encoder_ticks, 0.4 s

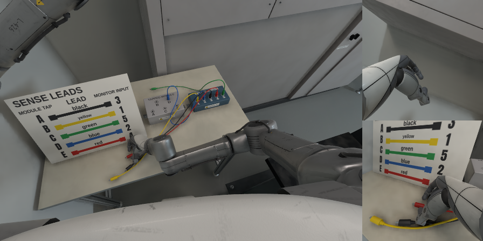R joints 39 19 -92 102 -3 -47 110, 398 187 4, -24 53 -82, 94 35 -5, 13, tips 16 30 123, 18 71 123, 6 47 80, -11 44 72. L joints 65 47 -38 119 11 -103 33, 704 250 549, 51 50 -70, -85 18 -49, 13, tips 16 -30 122, 18 -71 124, 6 -47 80, -11 -44 71. Torso joints 862. Base. Head -7 58. Camera 124 -7 696, 52 -6 -85, -12 -99 0
2489,2259,1000,3205,2018,1512,3295,13,16,30,123,18,71,123,6,47,80,-11,44,72,2783,2577,1613,3399,2169,877,2425,13,16,-30,122,18,-71,124,6,-47,80,-11,-44,71,862,0,0,2048,1971,2708

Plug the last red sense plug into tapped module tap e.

2488,2259,999,3203,2019,1513,3295,4,18,38,123,18,67,124,6,47,80,-11,44,72,2783,2577,1613,3399,2169,877,2425,13,16,-29,122,18,-71,124,7,-47,80,-11,-44,71,862,0,0,2048,1973,2708
